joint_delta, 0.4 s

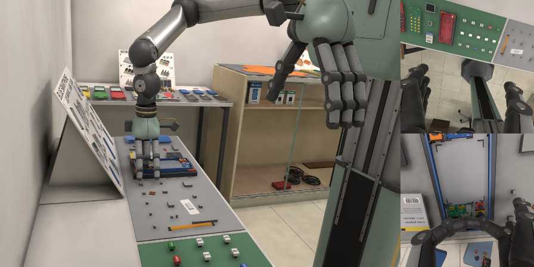R joints 75 52 -105 95 -64 -11 52, 482 -310 889, -1 0 -100, 17 99 0, 0, tips 0 -8 128, 23 83 143, 0 3 130, -23 77 145. L joints 138 40 -126 131 -65 24 -95, 409 197 1190, 0 0 -100, 0 -100 0, 126, tips 0 76 145, 23 -74 147, 0 -74 147, -23 -74 147. Torso joints 880. Base. Camera 769 556 1282, -45 -84 -30, -89 44 9

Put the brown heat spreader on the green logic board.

R518432511517472498621511t500490501i500514490m500512501r500519489 L501500501500499501500500 B500500500
